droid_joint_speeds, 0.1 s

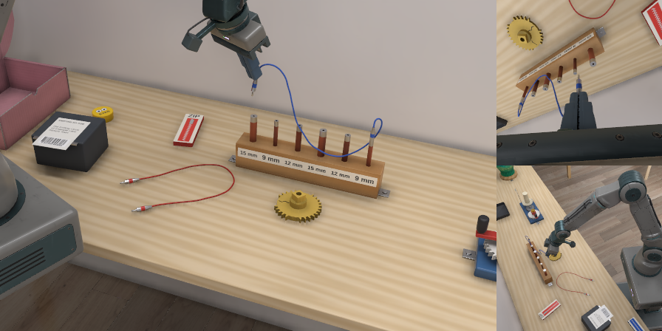R joints 23 23 15 113 -14 19 8, 600 -93 244, 43 -5 -90, 11 99 -1, 0. Torso joints 554. Base. Camera -204 -803 756, 62 55 -56, 68 -74 2

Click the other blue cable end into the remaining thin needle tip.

[0.79, 0.40, 0.71, 0.02, -0.08, -0.86, -0.79, 1.00, 0.000, 0.000, 0.000, 0.00]
